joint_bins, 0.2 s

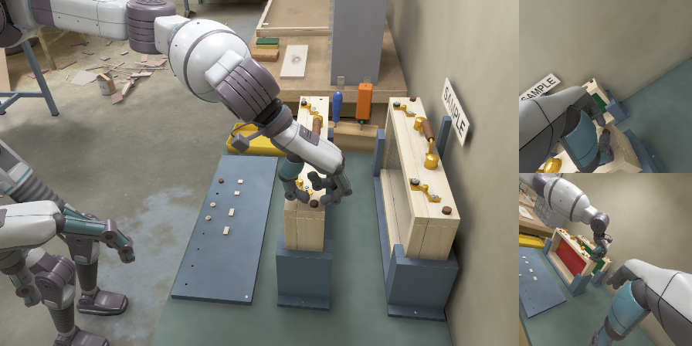R joints 73 99 -54 111 118 -34 -29, 620 -516 347, 25 15 -96, 84 46 29, 119, tips 21 -14 152, 30 130 154, 6 130 155. L joints 107 -8 -83 45 49 -70 59, 937 -245 254, 0 0 -100, -100 0 0, 6, tips 24 -39 133, 26 -78 135, 9 -54 93. Torso joints 474. Base. Camera 954 -828 783, -16 77 -62, 99 15 -6

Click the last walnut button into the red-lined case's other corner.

128 128 128 128 128 128 128 255 128 128 128 128 128 128 128 128 128 130 128 130 129 129 125 127 15 128 128 128 128 127 128 128 128 128 128 128 128 128
